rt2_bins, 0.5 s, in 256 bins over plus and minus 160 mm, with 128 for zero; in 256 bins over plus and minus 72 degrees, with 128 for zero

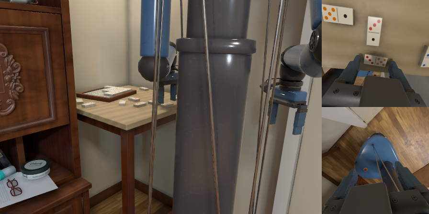R 154 -210 813, 0 0 -100, -76 -65 0, 94. L 342 259 815, 0 0 -100, 91 -42 0, 71. Base. Camera -712 -74 1078, 91 31 -26, 33 -94 2

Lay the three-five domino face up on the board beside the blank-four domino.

0 128 128 128 128 128 128 0 128 128 124 128 128 128 62 128 128 128
